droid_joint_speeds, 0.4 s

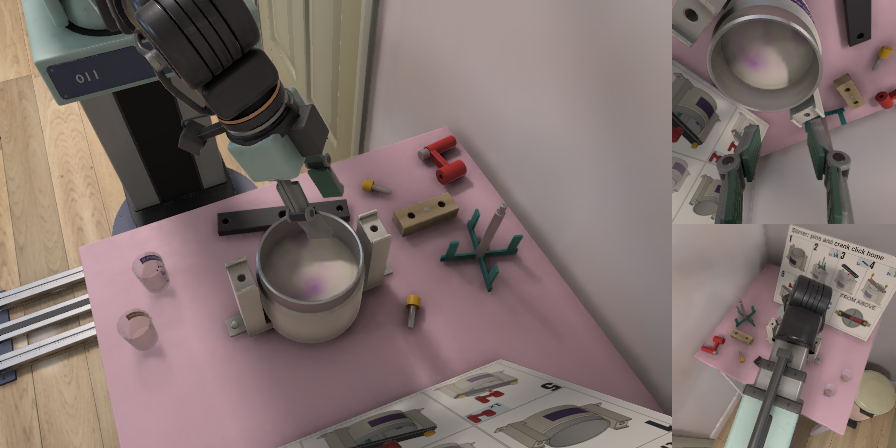R joints -7 106 27 24 18 -88 137, 595 142 1018, 26 35 -90, -80 60 1, 44. Torso joints 594. Camera 892 12 1479, -49 24 -84, 41 91 3

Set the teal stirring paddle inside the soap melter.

[-0.44, -0.12, 0.052, 0.052, -0.20, 0.15, 0.41, 0.54, 0.000]
